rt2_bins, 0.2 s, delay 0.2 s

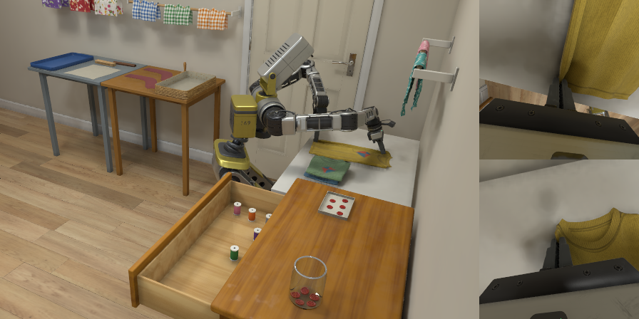R 627 -137 783, 41 -22 -88, -46 -89 0, 4. L 328 18 779, 0 0 -100, -46 -89 0, 3. Base. Camera -373 -1822 1644, 14 87 -46, 99 -14 5

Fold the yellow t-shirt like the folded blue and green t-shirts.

0 133 138 133 128 128 128 175 133 138 133 128 129 128 176 128 128 128
